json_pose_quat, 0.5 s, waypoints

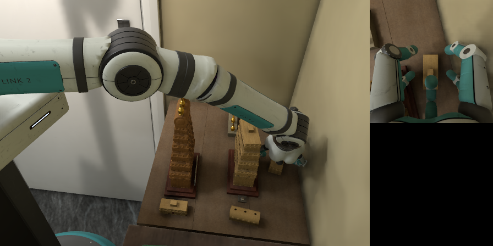R 623 538 43, -3 50 -86, 62 -67 -41, 65, tips 0 -57 147, 54 -18 146, 29 33 146, 12 -17 93, -46 -16 147. Base. Camera 623 -163 753, -31 67 -67, 91 42 0
{"arm": {"position": [0.623, 0.538, 0.043], "rotation": [0.251, -0.911, -0.320, -0.070], "gripper": 0.065, "thumb": [0.000, -0.057, 0.147], "index": [0.054, -0.018, 0.146], "middle": [0.029, 0.033, 0.146], "ring": [0.012, -0.017, 0.093], "little": [-0.046, -0.016, 0.147]}, "base": [0.000, 0.000, 0.000]}

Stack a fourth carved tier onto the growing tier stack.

{"arm": {"position": [0.620, 0.539, 0.027], "rotation": [0.251, -0.910, -0.320, -0.075], "little": [-0.045, -0.016, 0.147]}}
